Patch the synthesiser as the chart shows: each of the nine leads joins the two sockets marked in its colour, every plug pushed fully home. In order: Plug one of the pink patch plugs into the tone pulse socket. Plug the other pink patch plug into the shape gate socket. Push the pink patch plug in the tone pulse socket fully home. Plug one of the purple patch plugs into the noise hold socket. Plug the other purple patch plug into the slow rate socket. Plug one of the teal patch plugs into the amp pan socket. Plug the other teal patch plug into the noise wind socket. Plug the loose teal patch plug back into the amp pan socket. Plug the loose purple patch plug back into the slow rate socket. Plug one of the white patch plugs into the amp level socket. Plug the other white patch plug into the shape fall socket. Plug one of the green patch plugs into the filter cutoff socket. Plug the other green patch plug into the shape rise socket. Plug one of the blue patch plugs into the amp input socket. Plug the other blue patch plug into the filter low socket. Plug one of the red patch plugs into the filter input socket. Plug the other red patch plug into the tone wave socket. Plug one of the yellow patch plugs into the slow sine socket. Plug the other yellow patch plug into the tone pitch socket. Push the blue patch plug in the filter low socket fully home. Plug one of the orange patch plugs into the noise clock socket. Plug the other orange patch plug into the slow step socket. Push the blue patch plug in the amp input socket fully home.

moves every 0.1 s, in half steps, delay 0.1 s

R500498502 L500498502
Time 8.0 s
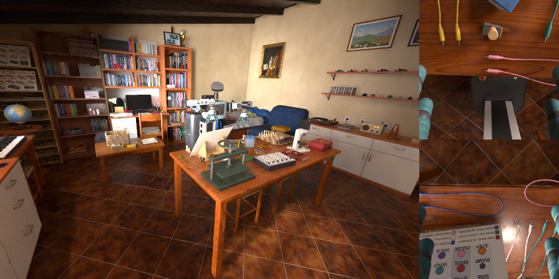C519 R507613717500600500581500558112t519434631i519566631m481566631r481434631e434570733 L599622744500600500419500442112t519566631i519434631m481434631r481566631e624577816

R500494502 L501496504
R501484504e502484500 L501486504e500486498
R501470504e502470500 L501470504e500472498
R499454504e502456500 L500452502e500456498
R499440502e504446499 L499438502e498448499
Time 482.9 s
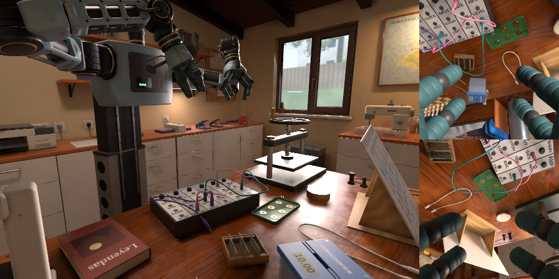C510 R493499411543590508482500598047t519469617i519532619m481529617r481468619e404466372 L530499468511590457597500525049t519532631i519467631m481468631r481532631e530483560

Rt500475508i500523508m500529508r500477508
Rt500487502
Rt500495500i500508500r500491500
Ri500505499r500495499
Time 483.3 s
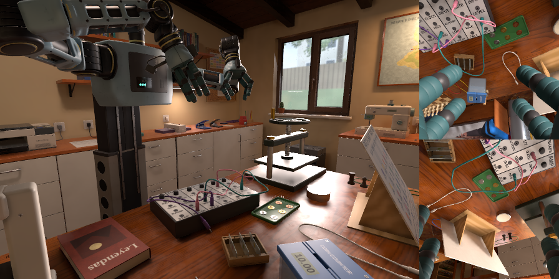C510 R493499411543590508482500598108t519436632i519561632m481564631r481439632e404466372 L530499468510590457597500525049t519532631i519467631m481468631r481532631e530483560

Ri500504499
Lt500502501i500499501m500498501r500502501
Lt500510502i500490502m500490502r500510502
Lt500521502i500478502m500478502r500522502
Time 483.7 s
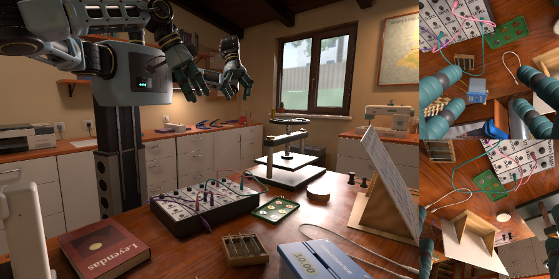C510 R493499411543590508482500598112t519434631i519566631m481566631r481434631e404466372 L530499468510590457597500525051t519534632i519467631m481467631r481533631e530483560

Lt500527500i500471500m500471500r500529500
Lt500523498i500475498m500475498r500525498
hold
hold
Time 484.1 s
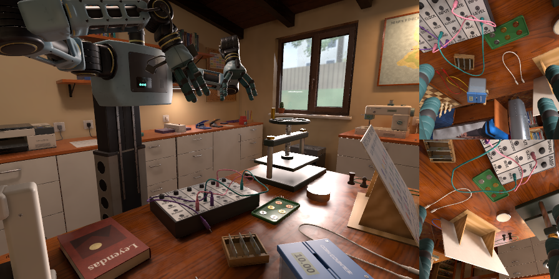C510 R493499411543590508482500598112t519434631i519566631m481566631r481434631e404466372 L530499468510590457597500525108t519563632i519438632m481439632r481562632e530483560

hold
hold
Rt500512500i500488500m500488500r500512500 Lt500489500i500512500m500512500r500488500
Li500512500r500488500
Rt500510500i500488500m500489500r500511500 Lt500489500i500511500m500511500r500489500
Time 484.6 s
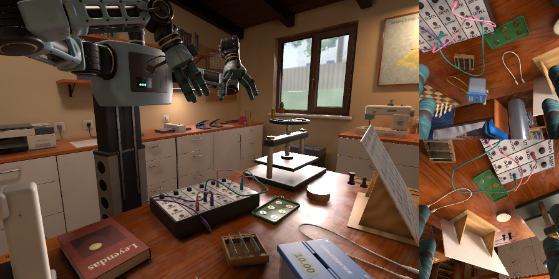C510 R493499411543590508482500598104t519441632i519561631m481560632r481440632e404466372 L530499468510590457597500525103t519559632i519440632m481440632r481560632e530483560

Rt500510499i500489499m500490499r500510499 Lt500490499i500510499m500511499r500490499
Rt500510500i500489500m500489500r500511500 Lt500489499i500510500m500511498r500489499
Rt500510500i500488500m500489500r500511500 Lt500489493i500511495m500511493r500489494
Rt500511500i500488500m500488500r500511500 Lt500486486i500511489m500514486r500487488
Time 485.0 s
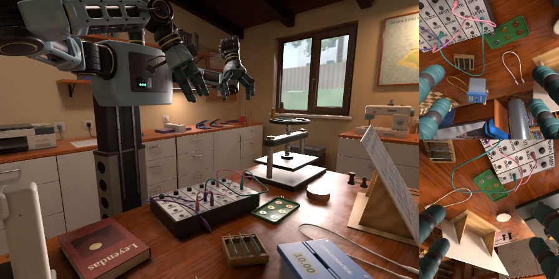C510 R493499411543590508482500598077t519454631i519547631m481547631r481453631e404466372 L530499468510590457597500525077t519545631i519452631m481454630r481547631e530483560

Rt500511500i500488500m500489500r500511500 Lt500485483i500517483m500516483r500484483
Rt500506500i500495500m500494500r500506500 Lt500488486i500514484m500513486r500486485
Rt500507499i500487499m500488499r500513499 Lt500491491i500511488m500509490r500490489
Rt500504500i500496500m500496500r500504500 Lt500491495i500508492m500508494r500492493
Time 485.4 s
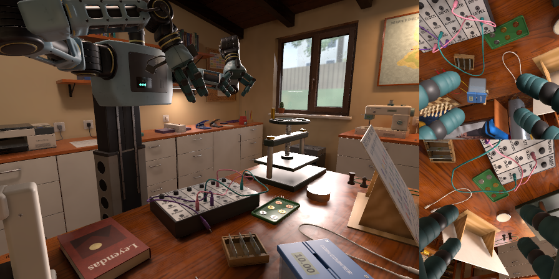C510 R493499411543590508482500598055t519464631i519536631m481537631r481463631e404466372 L530499468510590457597500525041t519528612i519470615m481471614r481529614e530483560

Rt500510499i500486498m500486498r500514498 Lt500491498i500508496m500508497r500492496
Rt500501500i500501500m500501500r500499500 Lt500497499i500508498m500508498r500492498
Rt500498500m500502500r500498500 Lt500497500i500502499r500495499
Lt500498499i500503498m500502498r500498498
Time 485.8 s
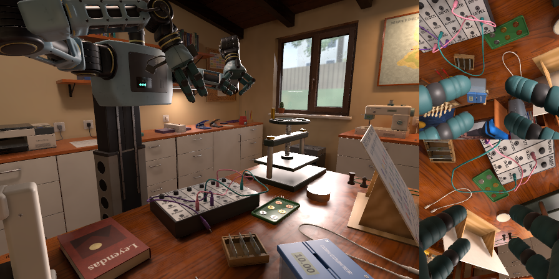C510 R493499411543590508482500598040t519471631i519528630m481528631r481472631e404466372 L530499468510590457597500525025t519520609i519479610m481480609r481520609e530483560

Rt500498500 Lt500494497i500507496m500506496r500494496
Lt500498499i500504499m500503499r500497499
Lt500497498i500507497m500507497r500493497
Lt500502502i500498502m500498502r500502502
